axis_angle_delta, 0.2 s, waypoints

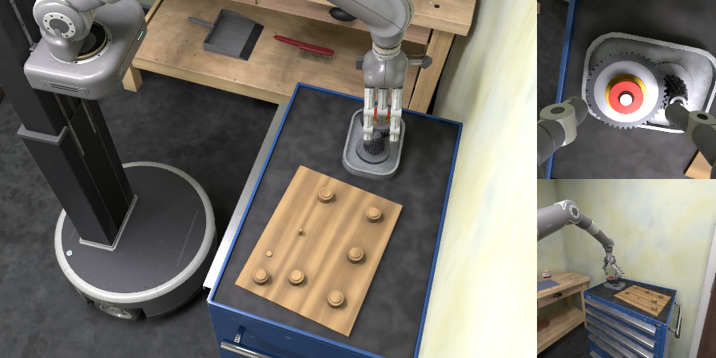R 782 90 129, 11 1 -99, 12 -99 0, 75, tips 0 -50 176, 30 116 164, 0 48 178, -30 115 165. Base. Camera 739 -867 1210, -13 52 -84, 97 25 0

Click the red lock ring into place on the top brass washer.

position: -2.2 -0.2 3.1; rotation: 0.12 -0.99 -0.01 7.1; gripper: 8.0; thumb: 0.0 -0.2 0.0; index: 0.0 0.8 -0.6; middle: 0.0 0.3 0.0; ring: 0.0 0.9 -0.8
base: 0.0 0.0 0.0
